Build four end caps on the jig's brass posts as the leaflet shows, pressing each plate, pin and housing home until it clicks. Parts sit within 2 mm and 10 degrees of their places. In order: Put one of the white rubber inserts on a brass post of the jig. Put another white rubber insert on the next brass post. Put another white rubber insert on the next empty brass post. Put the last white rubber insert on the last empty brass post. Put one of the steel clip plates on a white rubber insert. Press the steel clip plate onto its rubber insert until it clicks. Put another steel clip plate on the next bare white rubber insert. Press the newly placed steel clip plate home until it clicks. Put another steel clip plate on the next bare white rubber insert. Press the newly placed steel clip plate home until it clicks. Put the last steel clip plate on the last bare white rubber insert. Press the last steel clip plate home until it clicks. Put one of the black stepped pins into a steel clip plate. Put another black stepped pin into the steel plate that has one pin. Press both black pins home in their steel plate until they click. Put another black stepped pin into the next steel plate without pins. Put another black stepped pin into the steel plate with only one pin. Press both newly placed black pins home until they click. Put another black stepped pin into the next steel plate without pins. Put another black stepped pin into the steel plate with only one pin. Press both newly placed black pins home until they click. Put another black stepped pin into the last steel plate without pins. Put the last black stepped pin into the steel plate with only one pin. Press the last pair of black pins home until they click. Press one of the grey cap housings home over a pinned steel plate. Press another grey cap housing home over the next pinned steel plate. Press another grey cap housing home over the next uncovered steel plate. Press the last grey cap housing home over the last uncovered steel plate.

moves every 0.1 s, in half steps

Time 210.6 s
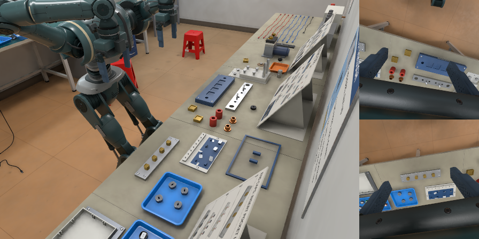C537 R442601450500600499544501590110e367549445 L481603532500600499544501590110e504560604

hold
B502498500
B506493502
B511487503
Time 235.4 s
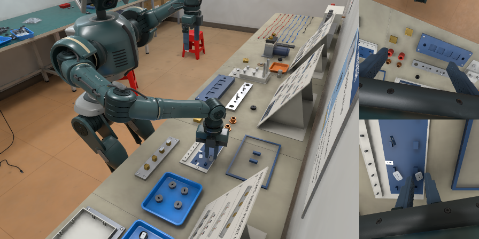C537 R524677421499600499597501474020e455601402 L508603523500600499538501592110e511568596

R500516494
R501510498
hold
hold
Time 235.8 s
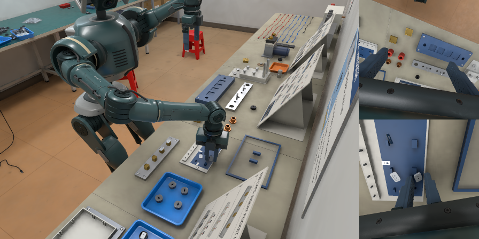C537 R524679421499600499597501474020e455602402 L508603523500600499538501592110e511568596

R500500500500502500497
R499500502500502500496
R500500500500500500500
R500500500500500500497
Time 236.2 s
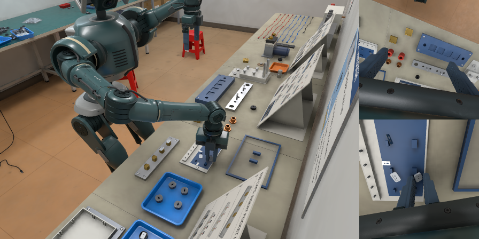C537 R524679421499600499596500473013e455602402 L508603523500600499538501592110e511568596

hold
R500500500500500500497
R500500500
R500500500500500500497
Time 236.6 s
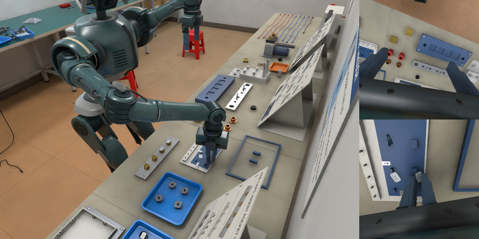C537 R524679421499600499596500473007e455602402 L508603523500600499538501592110e511568596

hold
R500500500500500500503
hold
hold
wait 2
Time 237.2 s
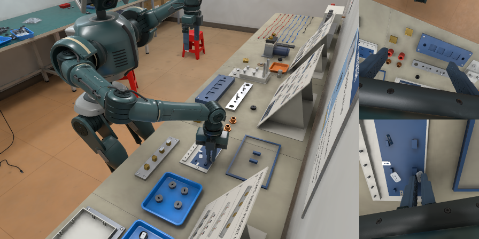C537 R524678421499600499596500473009e455602402 L508603523500600499538501592110e511568596

R500500500500500500511
hold
hold
hold
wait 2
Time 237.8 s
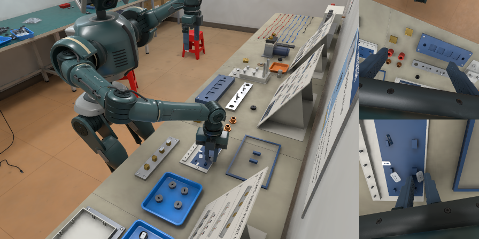C537 R524678421499600499596500473020e455602402 L508603523500600499538501592110e511568596

R500496500
R500488500
R500482500
R500480500
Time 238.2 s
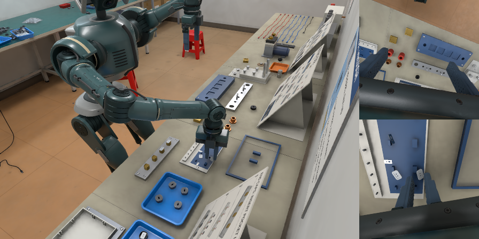C537 R524676421499600499596500473020e455601402 L508603523500600499538501592110e511568596

hold
R500500500
hold
hold
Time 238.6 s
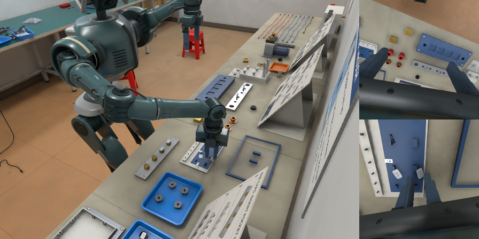C537 R524675421499600499596500473020e454601401 L508603523500600499538501592110e511568596

hold
R503512497500502500500
R505520497502504501500
R504518498
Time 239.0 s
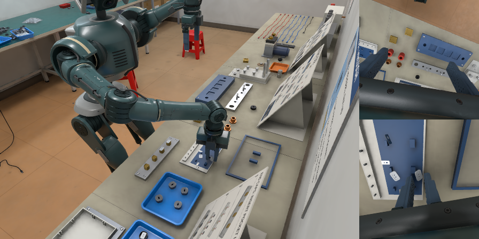C537 R524678420499600500596501472020e455602402 L508603523500600499538501592110e511568596

R501510498
R500506500
R500502500
hold
R500500500500500500497
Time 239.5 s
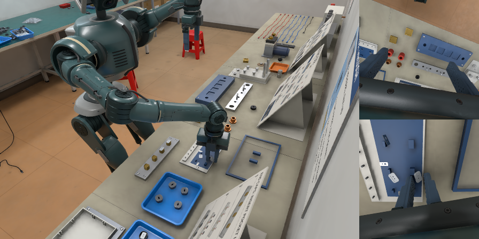C537 R524679420499600500596501472020e455603403 L508603523500600499538501592110e511568596

R500500500500500500496
hold
R500500500500500500497
hold
